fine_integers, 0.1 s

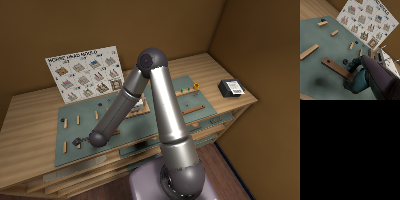R 401 258 27, 0 0 -100, 100 -3 0, 34, tips 15 22 124, 23 71 125, 6 71 125, -10 41 66, -21 39 59. Base. Camera 14 130 751, 59 -20 -78, -32 -95 0
40106,25839,2671,22529,21888,-9,3400,1497,2219,12415,2326,7104,12523,638,7135,12542,-991,4056,6607,-2092,3897,5947,0,0,0

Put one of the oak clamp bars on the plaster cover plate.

40105,25838,2636,22538,21888,-15,2564,1497,2719,12415,2326,6704,12523,638,6632,12543,-999,4097,6606,-2143,3894,5888,3,-6,1
